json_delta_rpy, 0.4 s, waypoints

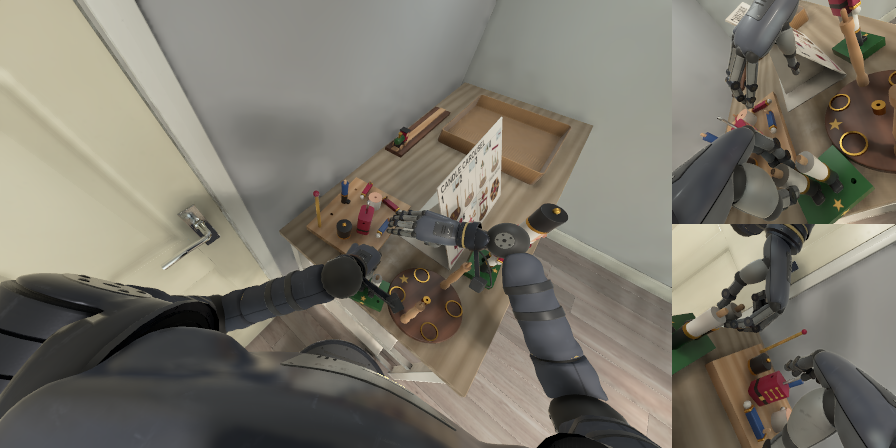R 485 -80 159, 38 33 -86, -9 94 32, 96, tips 15 -12 123, 21 106 124, 4 106 125, -13 107 122, -28 104 102. L 357 12 121, 1 1 -100, -96 27 -1, 17, tips 16 -31 124, 24 -63 125, 7 -62 125, -10 -43 56, -22 -42 51. Base. Head 17 56. Camera 117 21 696, 53 16 -83, 29 -96 0

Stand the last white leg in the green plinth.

{"right": {"position": {"x": 0.6, "y": 0.0, "z": -0.1}}, "left": {"position": {"x": -1.4, "y": 0.5, "z": -1.2}, "rotation": {"roll": 0.1, "pitch": -0.5, "yaw": 1.0}, "grip": 0.02, "thumb": {"thumb_x": 1.9, "thumb_y": -21.1, "thumb_z": -7.0}, "index": {"index_x": -3.0, "index_y": 13.0, "index_z": -4.0}, "middle": {"middle_x": -1.0, "middle_y": 8.9, "middle_z": -2.9}, "ring": {"ring_x": -0.1, "ring_y": -0.3, "ring_z": -0.2}, "little": {"little_x": 0.5, "little_y": 0.2, "little_z": 0.5}}}
